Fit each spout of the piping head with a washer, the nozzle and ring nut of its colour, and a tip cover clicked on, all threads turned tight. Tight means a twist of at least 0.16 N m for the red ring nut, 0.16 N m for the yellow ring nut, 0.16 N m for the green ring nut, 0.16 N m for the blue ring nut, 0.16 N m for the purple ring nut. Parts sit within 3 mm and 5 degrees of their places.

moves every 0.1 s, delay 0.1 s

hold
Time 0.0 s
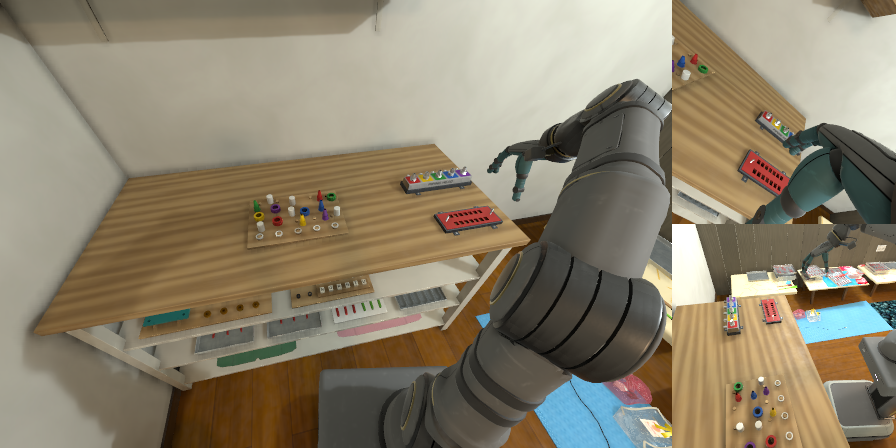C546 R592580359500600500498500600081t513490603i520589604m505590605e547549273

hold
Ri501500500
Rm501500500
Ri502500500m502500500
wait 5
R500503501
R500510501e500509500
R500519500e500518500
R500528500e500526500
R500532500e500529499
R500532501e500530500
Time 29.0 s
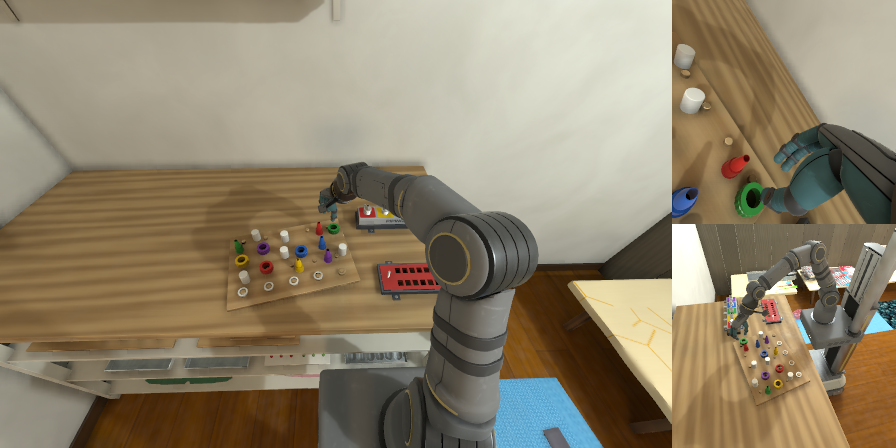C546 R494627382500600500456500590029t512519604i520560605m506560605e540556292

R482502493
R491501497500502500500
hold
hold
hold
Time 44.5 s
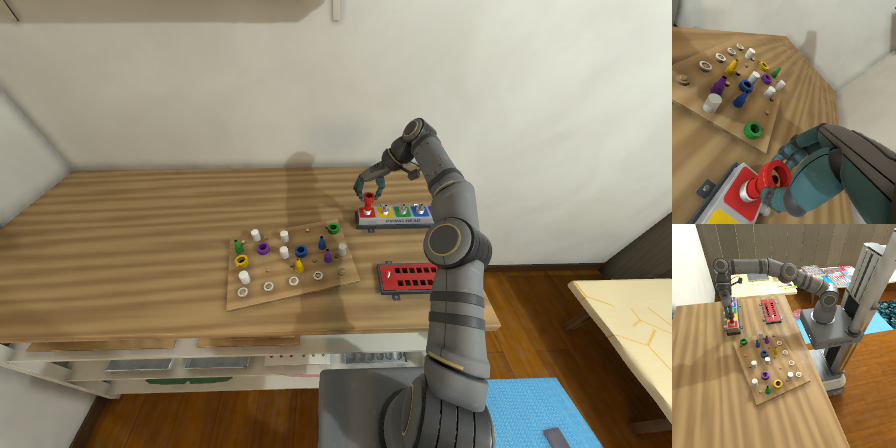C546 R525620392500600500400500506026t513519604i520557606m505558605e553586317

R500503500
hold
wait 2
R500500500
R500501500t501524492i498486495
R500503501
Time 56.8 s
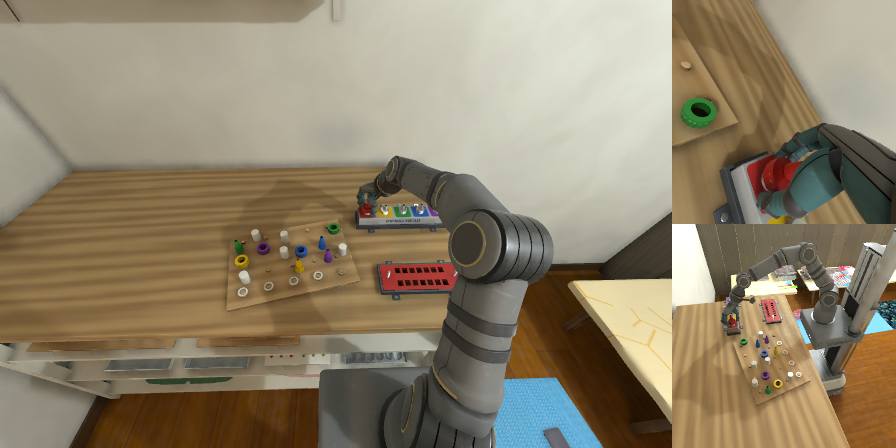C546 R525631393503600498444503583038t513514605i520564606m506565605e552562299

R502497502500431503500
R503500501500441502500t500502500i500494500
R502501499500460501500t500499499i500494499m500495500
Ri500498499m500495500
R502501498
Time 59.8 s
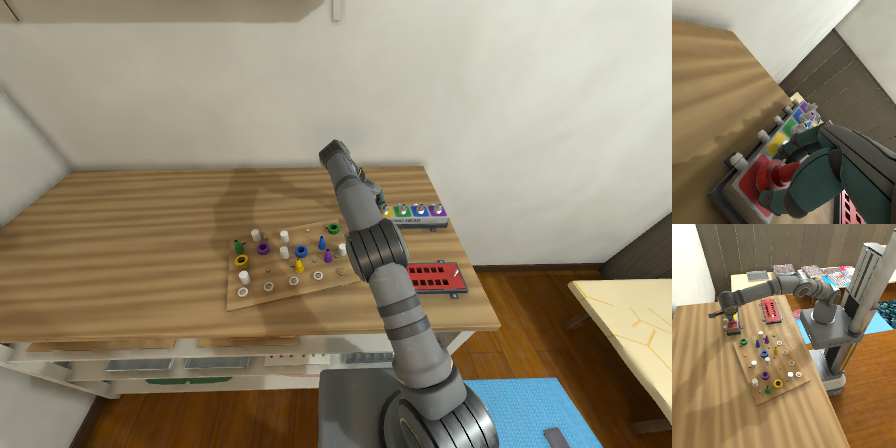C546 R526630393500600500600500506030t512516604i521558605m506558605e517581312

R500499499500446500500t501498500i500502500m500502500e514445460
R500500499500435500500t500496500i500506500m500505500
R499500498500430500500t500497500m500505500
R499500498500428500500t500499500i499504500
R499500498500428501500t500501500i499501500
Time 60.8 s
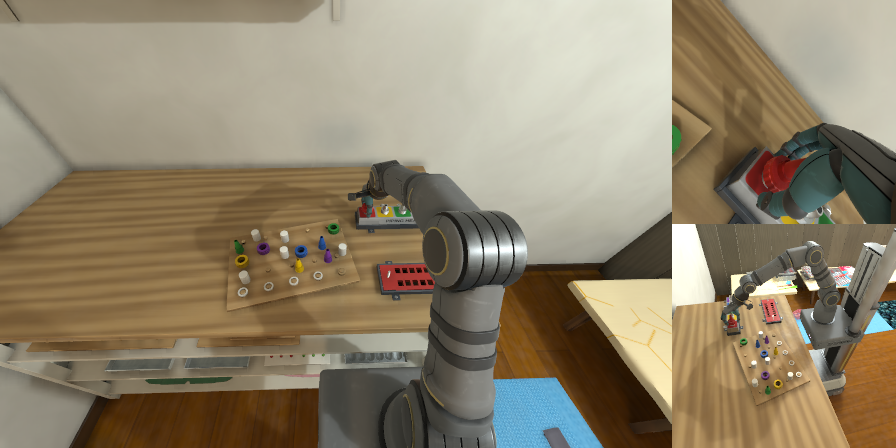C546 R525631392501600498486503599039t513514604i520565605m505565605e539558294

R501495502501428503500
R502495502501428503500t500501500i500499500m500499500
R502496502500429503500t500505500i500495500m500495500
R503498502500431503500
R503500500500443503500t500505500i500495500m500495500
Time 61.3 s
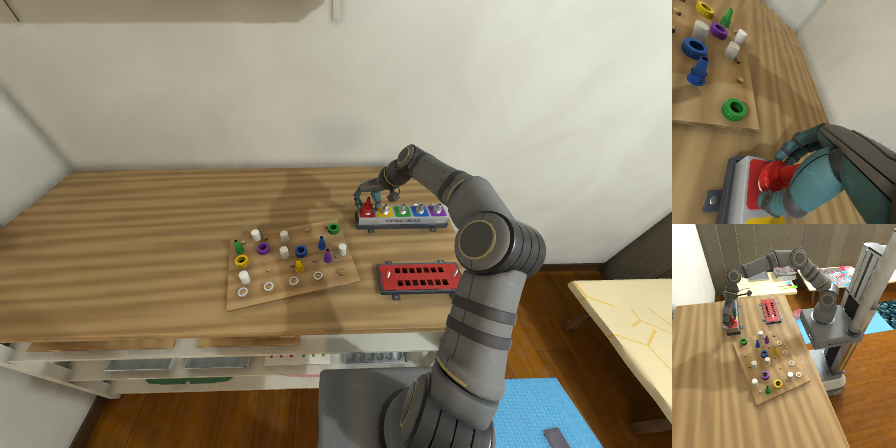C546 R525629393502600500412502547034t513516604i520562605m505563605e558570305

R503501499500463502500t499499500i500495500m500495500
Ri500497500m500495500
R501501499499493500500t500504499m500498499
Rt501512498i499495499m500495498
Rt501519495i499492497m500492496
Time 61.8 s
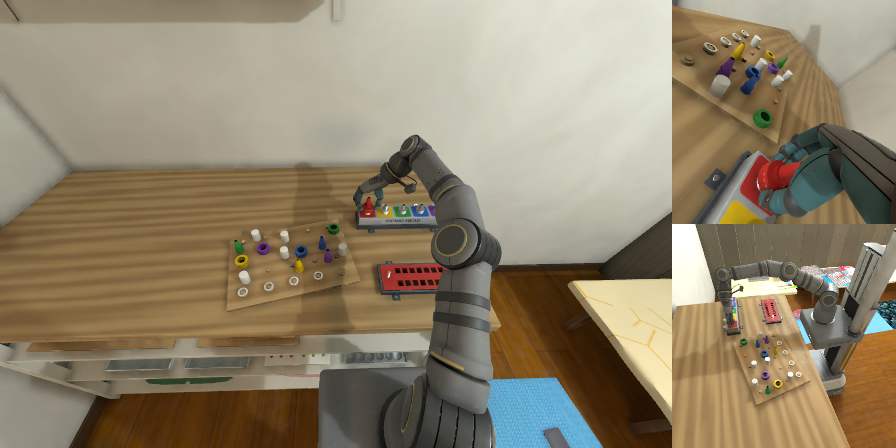C546 R525630393500600500400500507029t513517604i520559606m505560606e556585316

Rt501518495i499491497m500490496
Rt500512497i499493498m500492497
R501499500500510500500t500512498m500492498
R501499500500529500500
R501499499500548500500
R501500499500561500500t501515497i499492499m499491498
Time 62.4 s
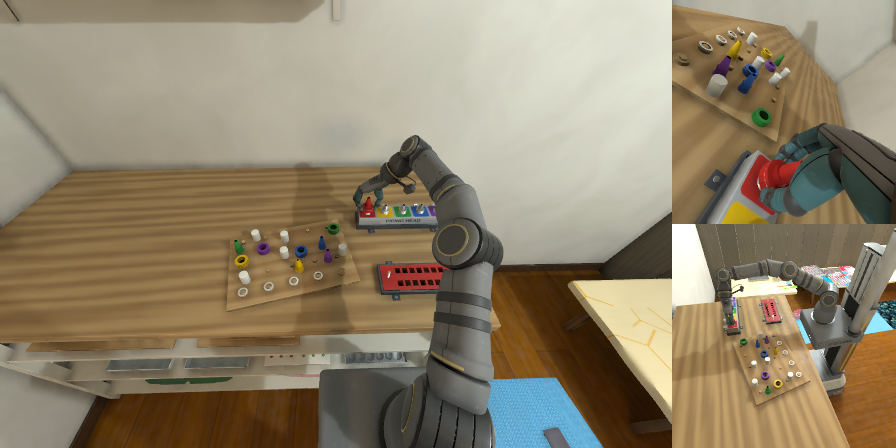C546 R525630393500600499401500515027t513519604i520558605m506559605e557583314

R501500499500568500500t501517496i499492498m499491497
R502501499500571500500
R502501499501572499500
R502501499501571500500t503519495i498491498m500489497
R502500499501571500500t503518495
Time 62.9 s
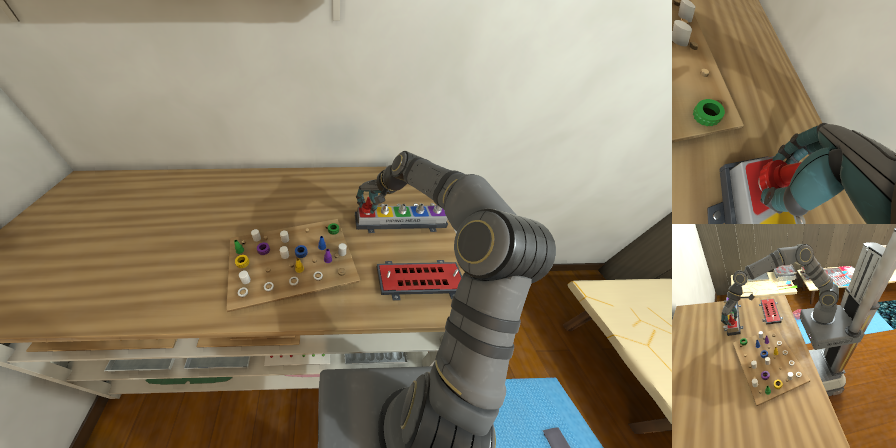C546 R525630393501600498447502585027t512519604i520558605m505560605e552562299

R502500499501571500500m500488496
R502500499501572500500
R502499500501572499500
R502499501501573498500
R502499501501573497500
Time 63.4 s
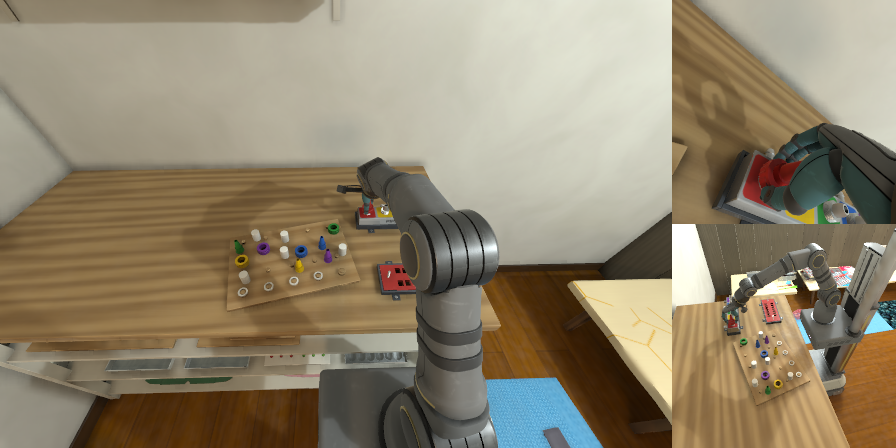C546 R525630393498600498536502593027t514520604i520559605m506560605e530558294

R501499500501573497500
R501499500500571497500m499491497
R500499499500566498500t500515496i499494498m499493498
R500499499500547498500t500506499i500498499m500498499
R500499498500524499500t501500500i500501500m501501500
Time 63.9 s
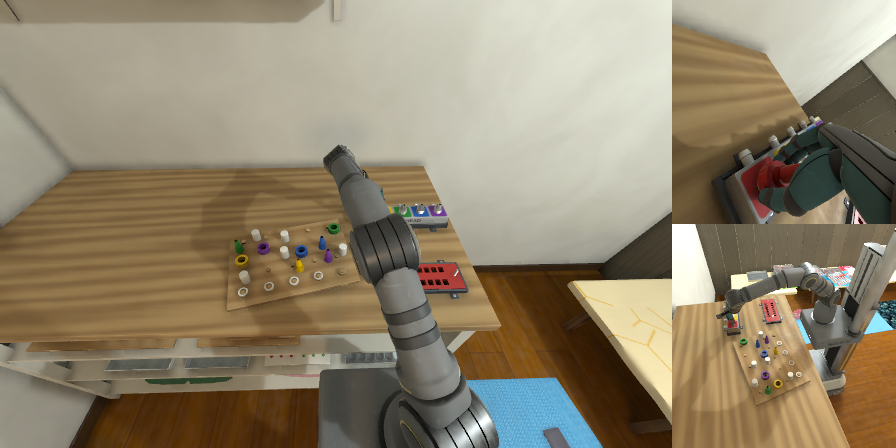C546 R526630394499600500597501526027t513518604i520557605m505558605e517574307

R500499498500492499500t502499500i500502500m501501500
R500499499499465500500t502499500i500503500m500502500e506461473
R500500499499445500500t501498500i500503500m500502500
R500500499499435500500t500496500i500504500m500504500
R499500498500430500500
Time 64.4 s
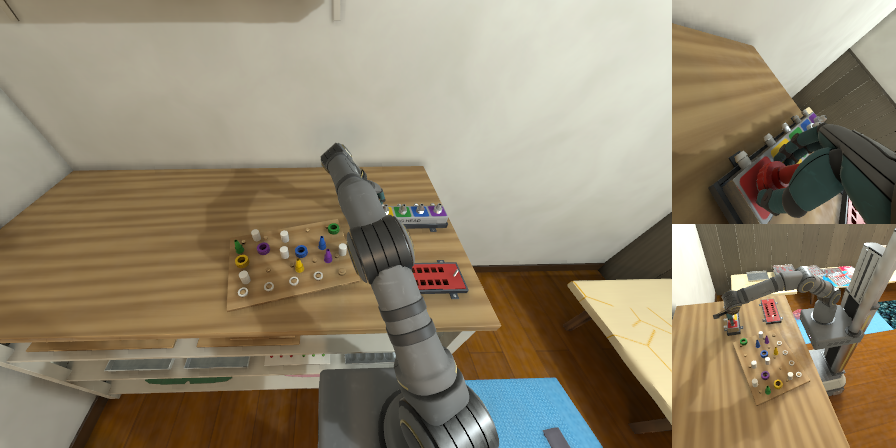C546 R526630394500600500595500531033t515515605i520560605m506561605e518573306

R499500498500428500500i500503500
R499500498501427501500t499501500i500502500
R499500499500427501500i500502500m500501500
R500499500501429501500
R501498501501430501500t499501500m499501500
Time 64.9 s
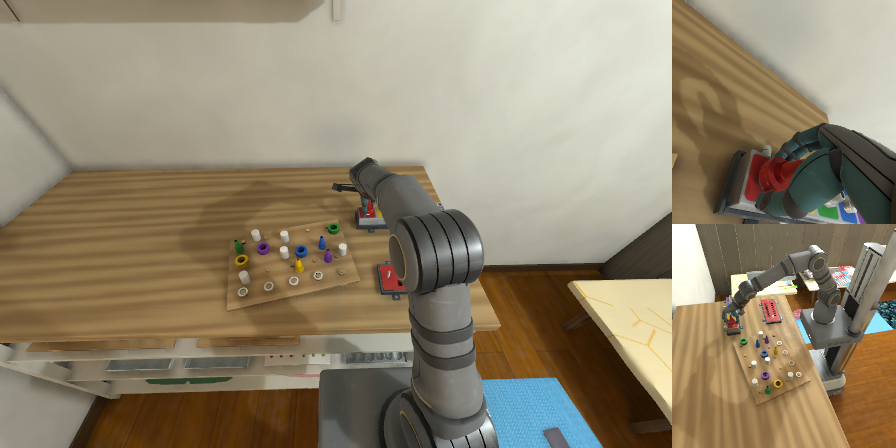C546 R525631393500600498522502598038t513513605i520564605m506564605e535558294

R502497502502430501500
R501496503502429502500
R501495502502428503500
R501495502501428504500t500501500i500499500m500499500
R502495502501428504500t500505500i500495500m500495500
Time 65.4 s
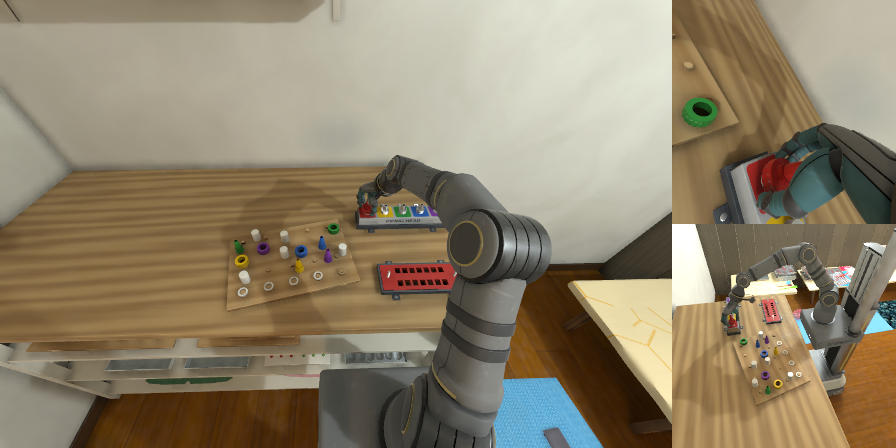C546 R525631393503600498443503582038t513514605i520565605m505565605e552563299

R502497502500429503500
R503499500500443502500t500505500i500495500m500495500
R503501499500463501500t499500500i500495500m500495500
Rt500499500i500495500m500495500
Rt500501500i500499500m500499500
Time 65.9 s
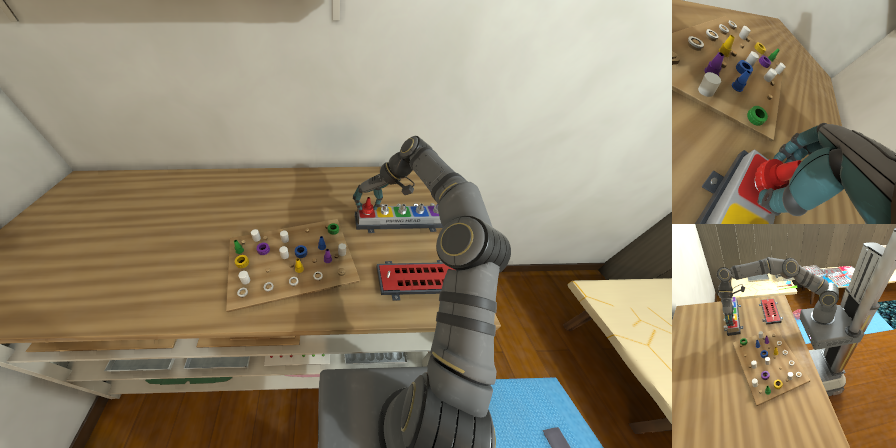C546 R525629393500600501401500513030t513517605i520560605m505559605e556583315

Rt500509498i499496499m500497498
R502500499499500500500t501517496i499493498m500494497
Rt501520494i499490497m500491496
Rt502518495
Rm500490497
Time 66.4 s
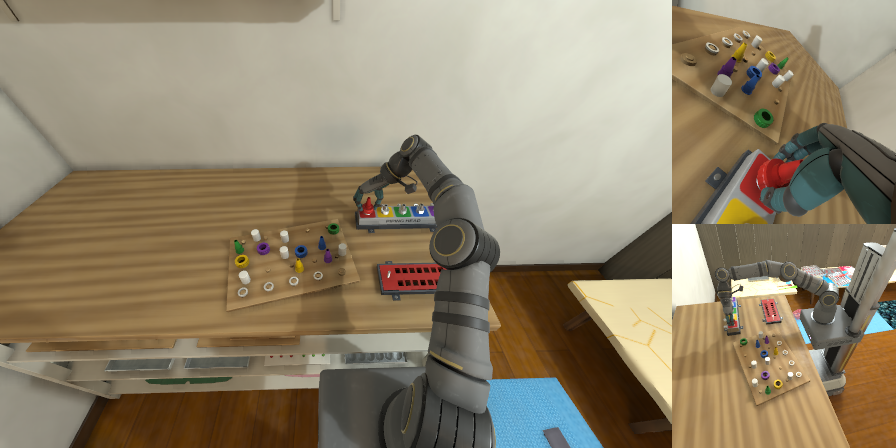C546 R526630393500600500400500507027t513520604i520559605m505558605e556585316

R500499500500512500500i498490498
R500499500500531500500
R500500499500550500500
R500500499500563500500
R501500499500569500500
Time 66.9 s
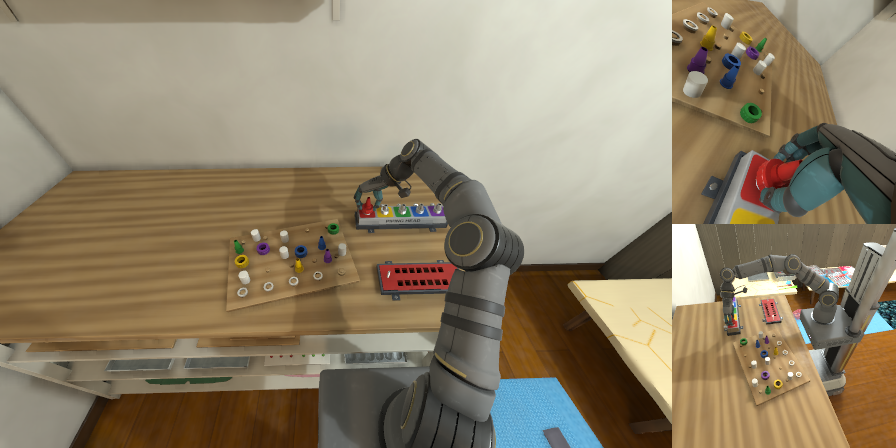C546 R525630393500600500407500537027t513519604i520559605m505557605e558578311

R501501499500571500500
R501501499500572500500
R501501499500571500500
R501501499501570500500
R501500499501571500500
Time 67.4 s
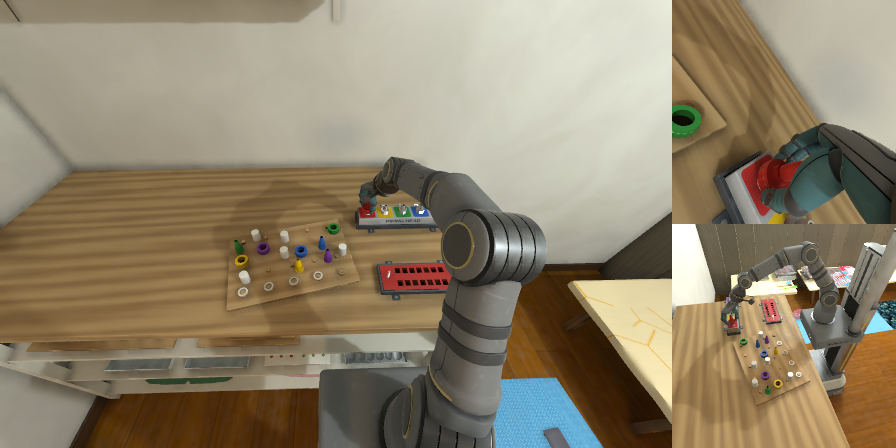C546 R525630393501600498474502597027t512519604i520559605m505558605e546560296

R500500499501572500500
R500499500501573499500
R500499500501573498500e455523519
R500499501501573497500
R500499501501573497500
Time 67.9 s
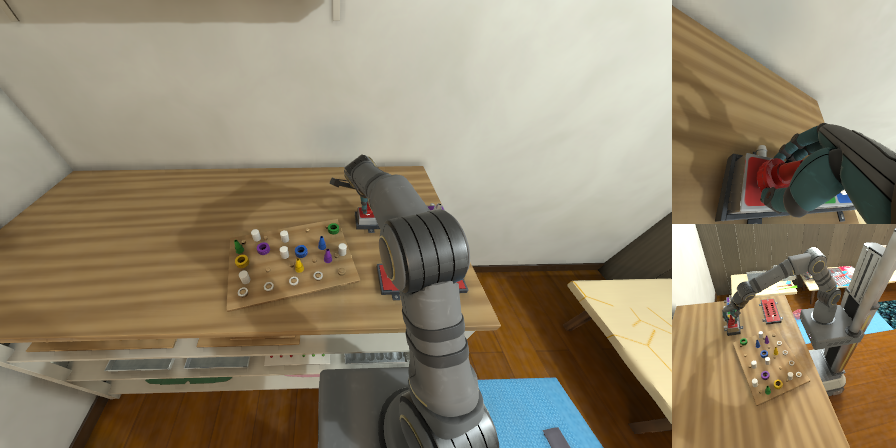C546 R526630393498600499562503578027t512519604i520559605m505558605e526560296

R500499501500571497500
R499500500500564498500t503514497i499494498m500495498
R499500499500545498500t501504500i500499500m500499500
R499500498500521499500t501500500i500501500m500501500
R500500499500489499500t501499500i500502500m500502500
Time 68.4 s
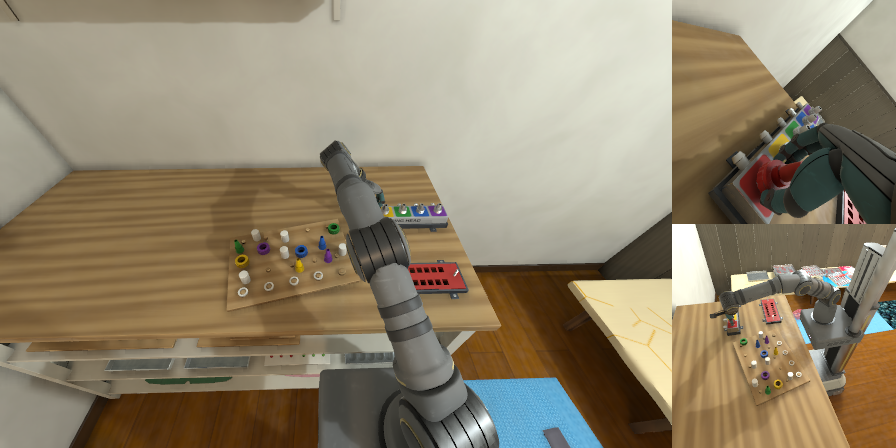C546 R526630393500600500600500508029t511517604i520559605m505558605e517579311

R500500499499464500500t501499500i500503500m500502500
R500500499499445500500t501498500i500503500m500503500
R500500498500435500500t500497500i500504500m500504500
R499500498500430500500t500497500m500503500
R499500498500428500500
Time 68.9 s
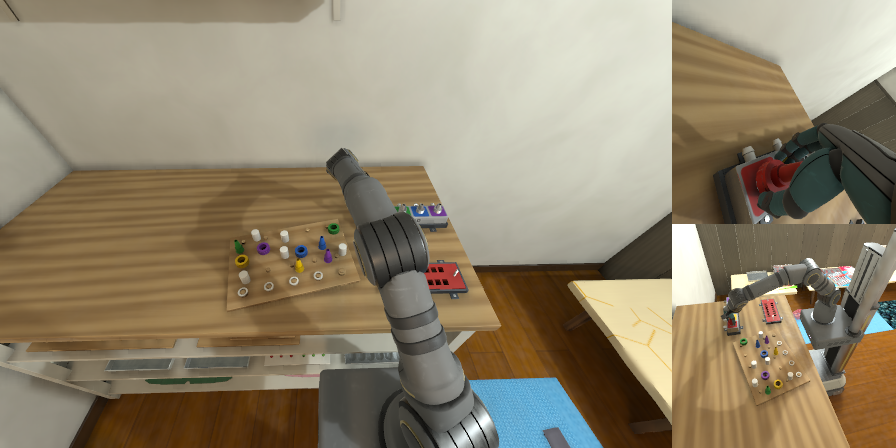C546 R526630394500600499583501556036t512514604i520563605m505562605e519568303

R499500499500427500500t500500499i500501500m500502500
R500500499500428501500t500501500
R501499500501429501500
R501499501501430501500
R501498502502430501500
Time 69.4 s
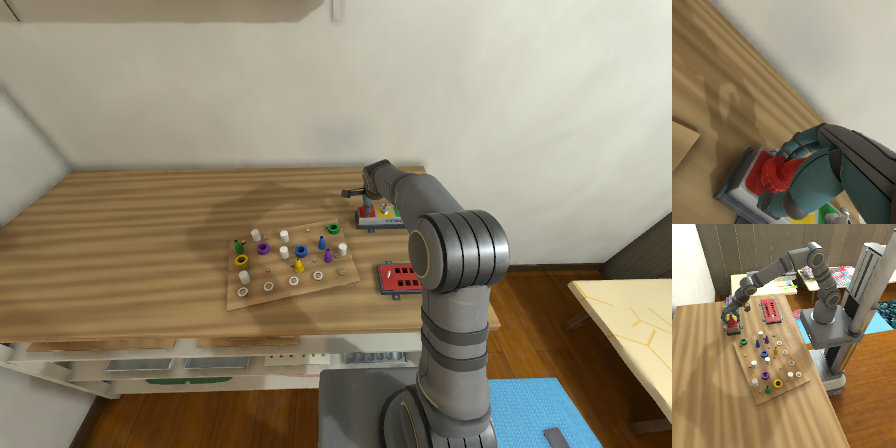C546 R525631393501600497493503600039t512514604i520565605m505565605e539558294

R501496502502429502500
R501495502501428503500
R502495502501428504500t500502500i500498500m500498500
R502496502500428504500t500505500i500495500m500495500
R502498501500430503500m500495500
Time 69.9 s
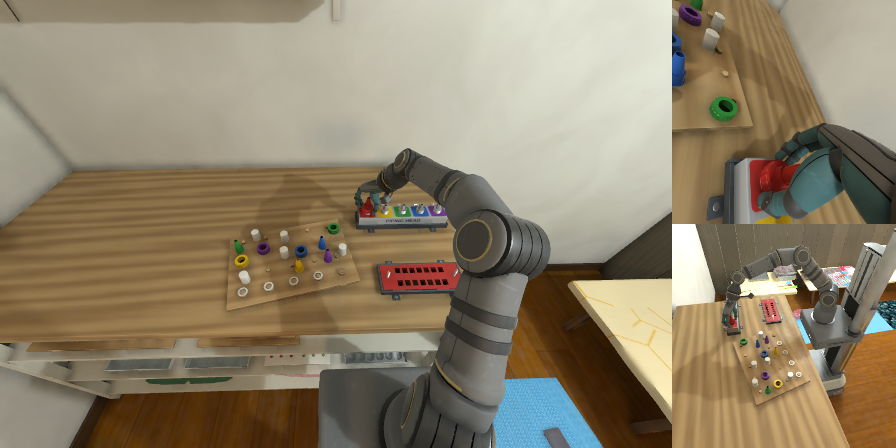C546 R525630393502600499421502561037t512514604i520564605m505564605e555566302

R503500500500445502500t500505500i500495500m500495500
R502501499500465502500t500499500i500495500m500495500
Ri500495500m500499500
Rt500505499i500498499m500498499
Rt501513498i499495499m500495498
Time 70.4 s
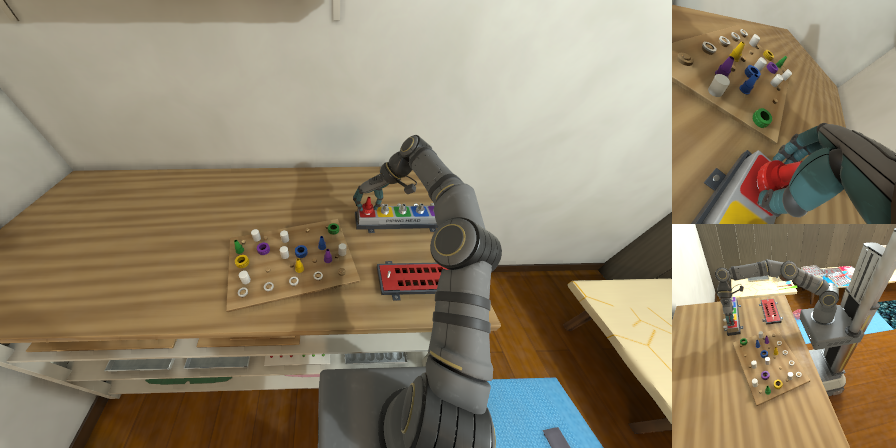C546 R525630393500600500400500508031t513516605i520558606m505559606e556584316

Rt501520495i499492497m500491496
R501500500500501500500i499490497
R501500500500515500500t501518495i499489497m500489496
R500500500500534499500
R501500500500553499500m500490497
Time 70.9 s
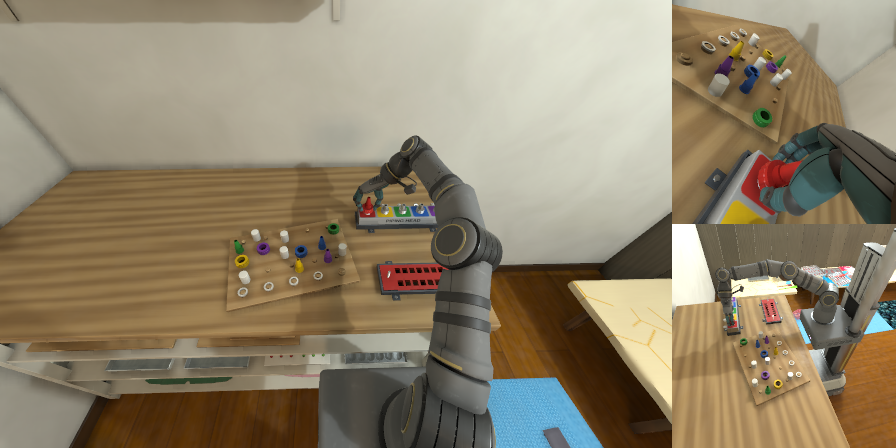C546 R525630393500600500401500513027t513519604i521558605m505559605e556584316

R501500499500565500500i498491498
R502500499500570500500
R502501499500572500500
R502501499500572500500
R502501499501571500500
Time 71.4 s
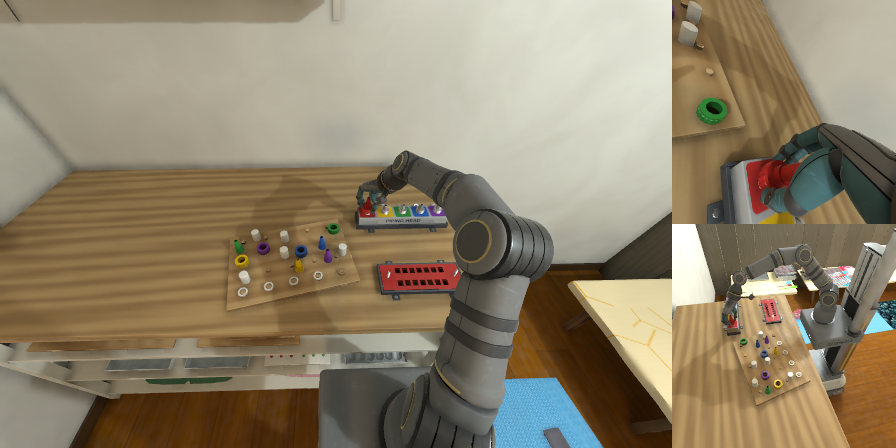C546 R525630393501600499444502583027t512519604i520558605m506559605e554564300

R502501499501570500500
R502500499501570500500
R502500500501572500500
R502500500501573499500e451516511
R502500500501573497500
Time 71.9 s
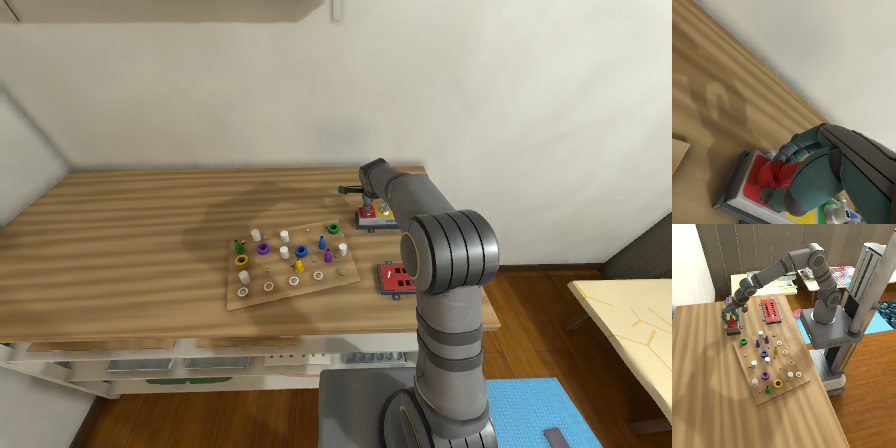C546 R525630393498600498532502595027t513519604i520558605m506559605e532558294

R502500500501573497500
R501500500500572497500
R501500500500571497500
R500500499499561498500t501512498i499495499m499495499
R500500498499541498500t501503500i500500499m500499500
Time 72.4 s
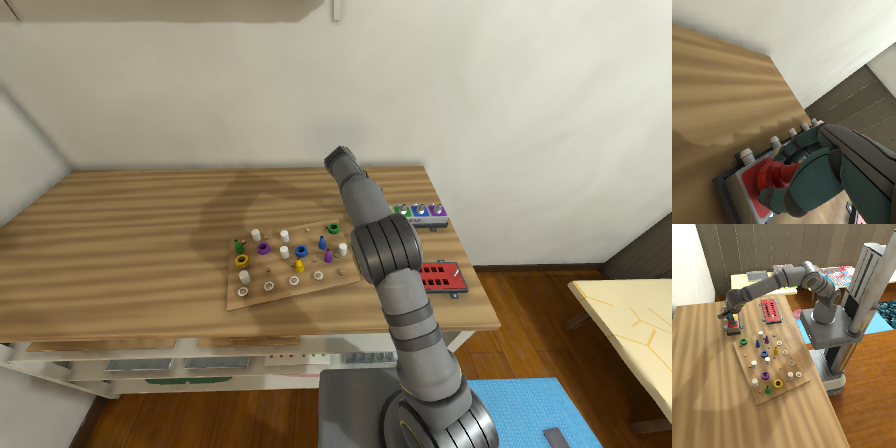C546 R526630394499600500596501529027t512517604i520556605m506558605e518571305

R500500498499514499500t501500500i500502500m500501500
R500500498499483499500t501500500i500503500m501502500
R500500499500459500500t501499500m500503500
R500500499500442500500t501498500i500503501m500503500
R500500499500433500500t500497499i500504500m500504499
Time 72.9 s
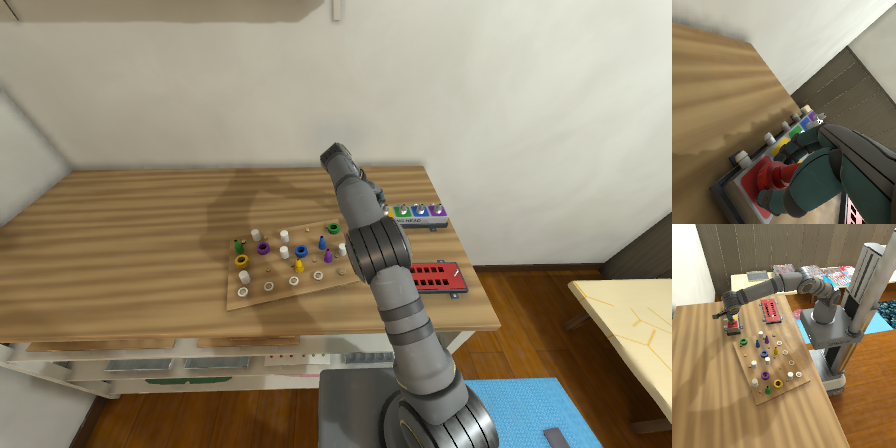C546 R526630393500600500596500528033t514515605i520559605m506561605e517576308

R499500498500429500500m500503500
R499500498500428500500m500502500
R498500498500428501500t499500500i500502500
R499500499500428501500m500501500
R500499500501429501500
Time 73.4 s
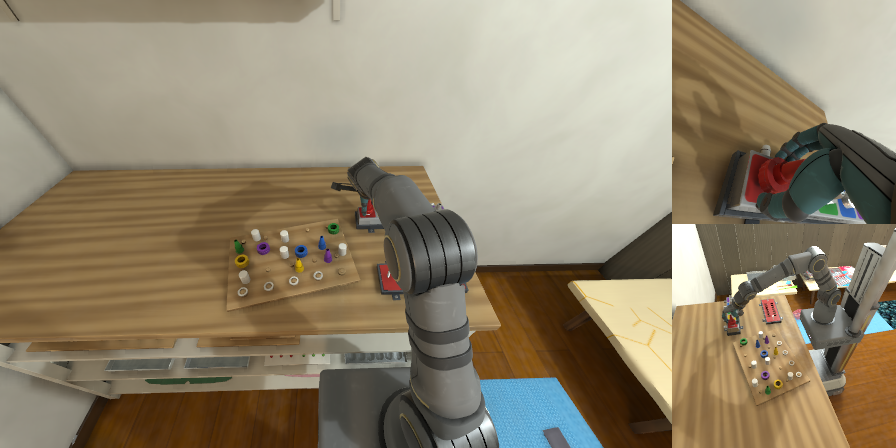C546 R525630393500600498535502594038t513513604i520564605m506564605e527559295

R502498502502430501500t500501500
R502497502502430501500
R501496503502429502500e563527524
R501495502501428503500
R501495502501428504500t500502500i500498500m499497500
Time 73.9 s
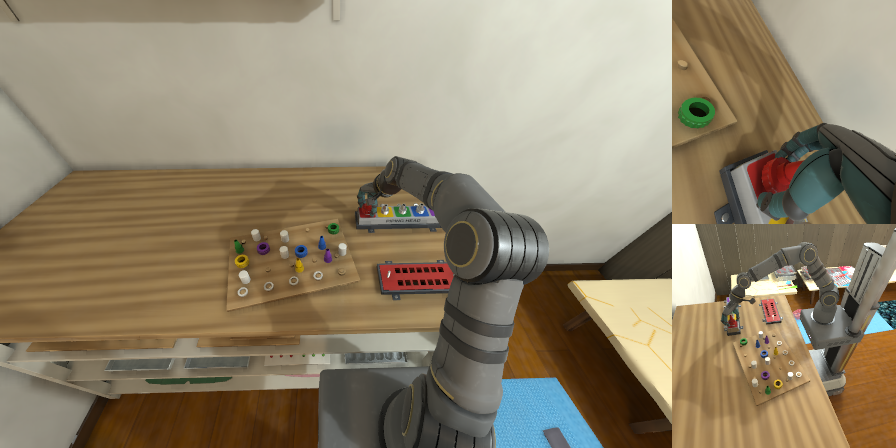C546 R525631393503600498446503584038t513513604i520564605m506565605e548561297

R502496502500428504500t500505500i500495500m499495500
R503498501500432503500
R503500500500449502500i500495500m500495500
R502501499500469501500t499499500i500496500m500495500
Ri500501500m500495500
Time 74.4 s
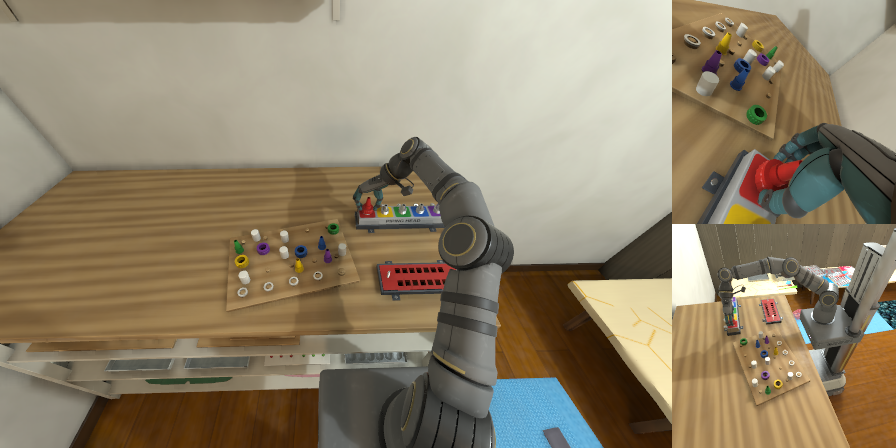C546 R525630393500600500401500515031t513516604i520560605m505559605e557581313

Rt500502500i500498500m500499500
Rt501510499i499495499m500496499
Rt501517497i499491498m500493497
R501500499499503500500t501518496i499490498m500491497
R501500500499519500500t501518495i499489497m500490496
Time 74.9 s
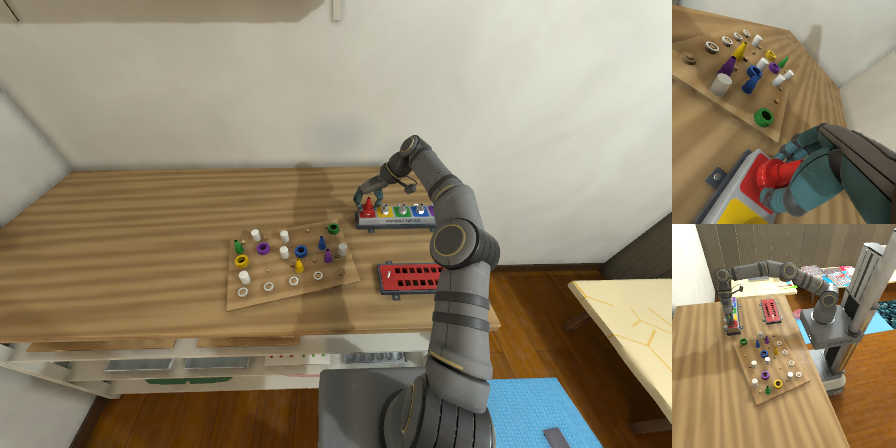C546 R525630393500600500400500507027t513519604i520559605m505558605e556585316

R501500499499538500500
R501500499500556500500
R501500499500566500500t502518495m500491497
R501501499500571500500
R501501499500573500500
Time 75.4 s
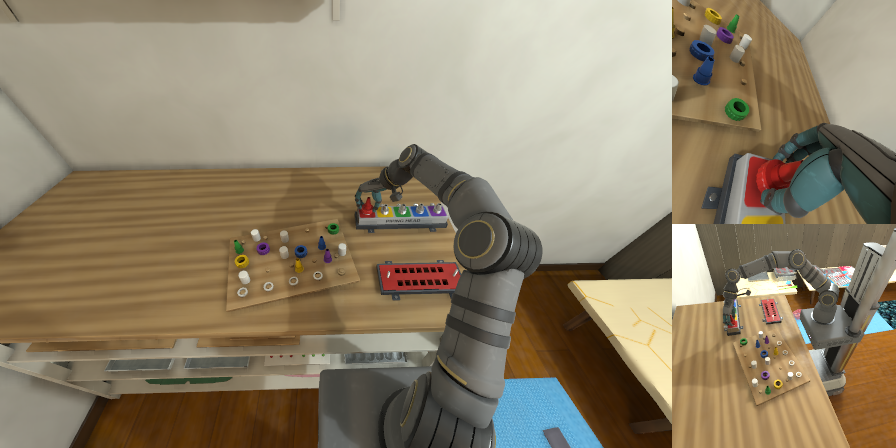C546 R525630393501600499419501559026t511518604i521558605m505557605e558572306

R501501498500572500500
R501501498501571500500t505519495
R501500499501571500500
R501500499501571500500
R500499500501572500500
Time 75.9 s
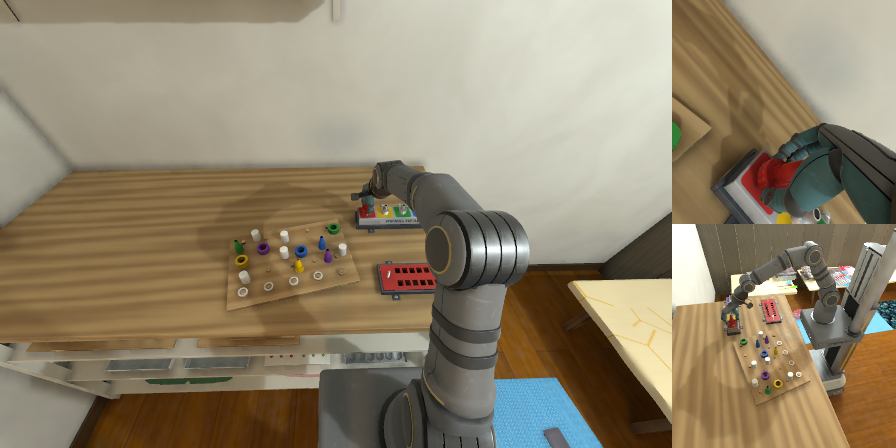C546 R526631393500600498499502600026t512519604i521559605m505558605e540558295

R500499500502573499500
R500499501502574498500
R500499501501574497500
R500499501501572497500
R499499501500570498500
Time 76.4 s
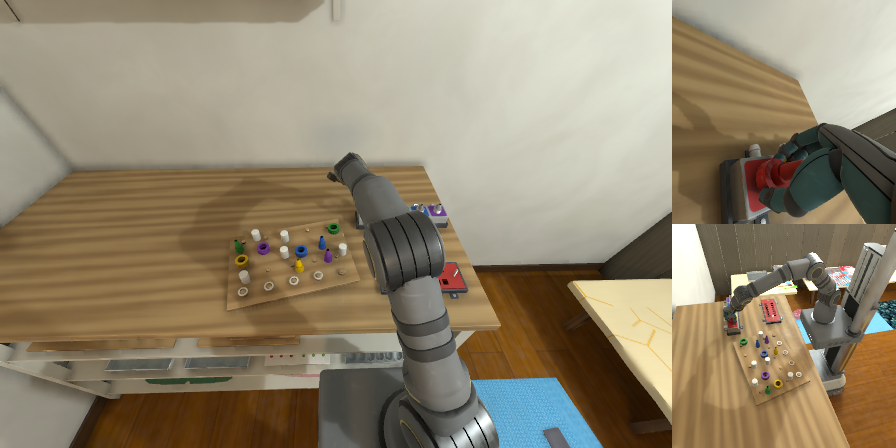C546 R526630393498600499581502559026t513518604i521558605m505557605e522564299

R499499500500557498500t501510498i499495499m500496499
R499500499500537499500t500501500i500501500m500501500
R499499499500508499500t501499500
R500499499500477500500t501499500i500502500m500502500
R500499499500453500500t501499500i500502500m500502500
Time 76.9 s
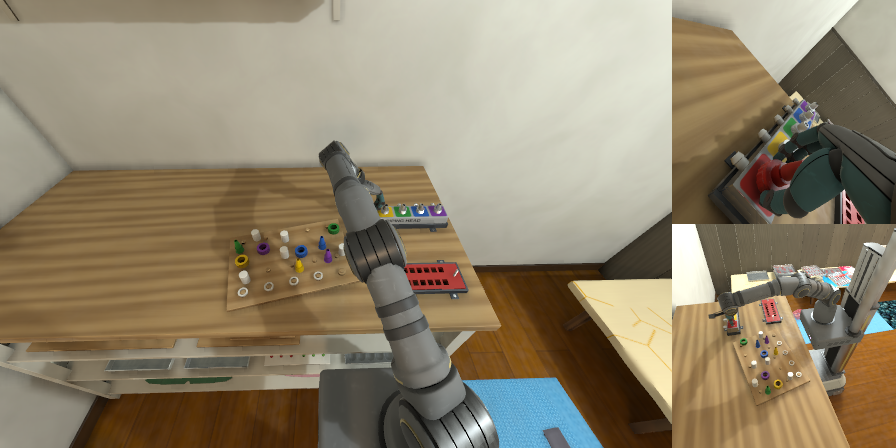C546 R526630393500600500600500508030t512516604i521559605m505558605e516581312

R500500499500438500500t501498500i500503500m500503500
R499500498500431500500t501497500i500504500m500503500
R499500498500428500500t500497500
R499500498500428501500t500499500m500503500
R500500499500428501500
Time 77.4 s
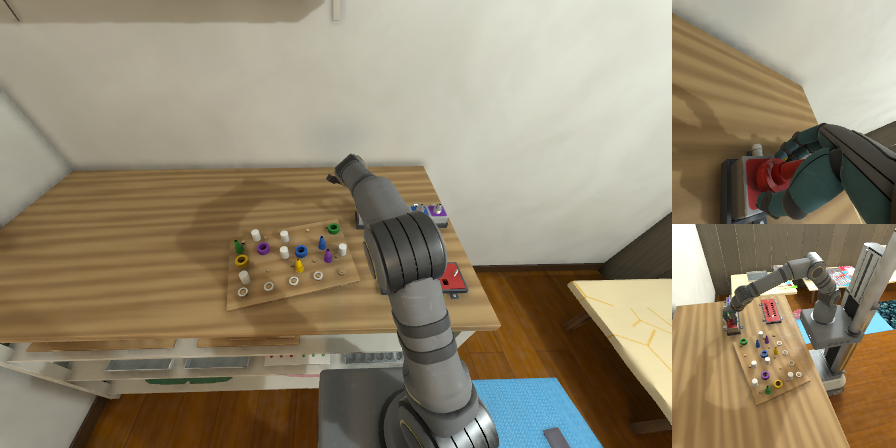C546 R526630393500600499563501578037t513513604i521563605m505562605e522563298

R500500500500428500500t500501500i499501500
R501499501501429500500
R501498501502430501500
R501497502502430502500m501500500
R501495502502429503500e562531526
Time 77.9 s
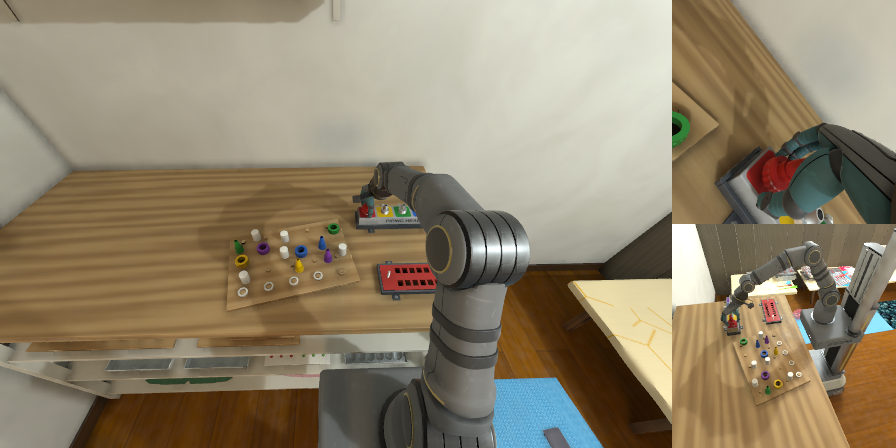C546 R525631393502600498475503597038t513513604i520565605m505565605e540558295

R501495502501428503500
R502495502501428504500t499505500i500496500m500496500
R503496502500429503500m500495500
R503499501500436503500i500496500m500495500
R503501500500455502500t500499500i500496500m500495500
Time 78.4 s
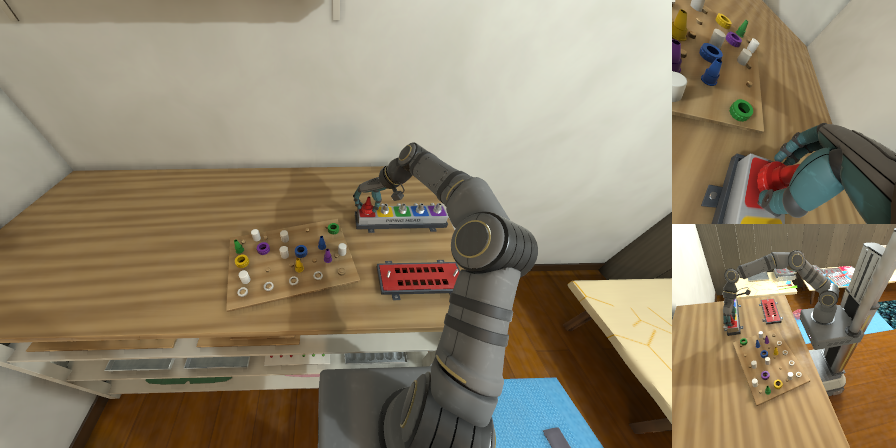C546 R525630394501600500404501529032t513516605i520561605m506560605e558578311

Ri500496500m500495500
Ri500496500m499500500
Rt500506499i500499500m500498499
R502500499499499500500t501513498i499496499m500495498
Rt501520496i499492498m500491497
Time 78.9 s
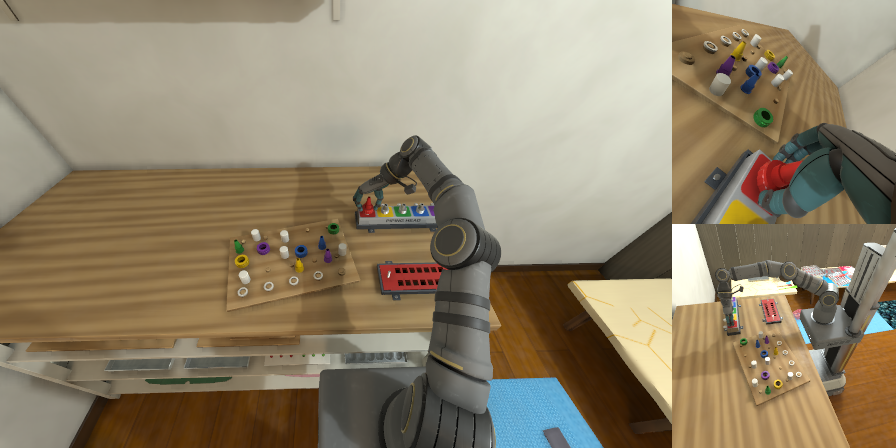C546 R525630393500600501400500508030t513517604i520559605m505559605e556585316

R501500499i499491498m500490497
Rt502518495i499489497m499488496
R500500499500506500500
R500500499500524499500
R500500499500544499500m500489496
